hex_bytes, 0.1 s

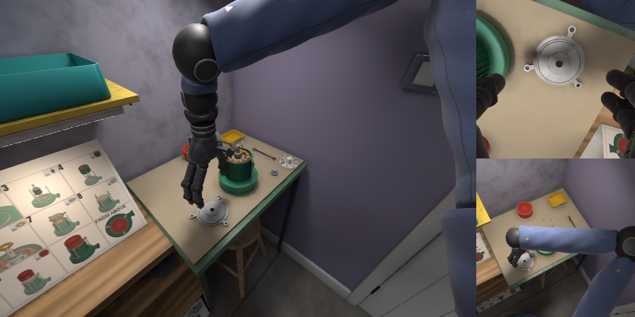R -85 394 402, 0 100 0, -46 0 -89, 122, tips 0 -74 177, 15 71 178, -15 71 178. Base. Head -8 36. Camera 534, 0 59 80, 100 0 0

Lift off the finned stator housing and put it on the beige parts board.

81477674F80C81376E2EC800800800800800800800800800800800800800800
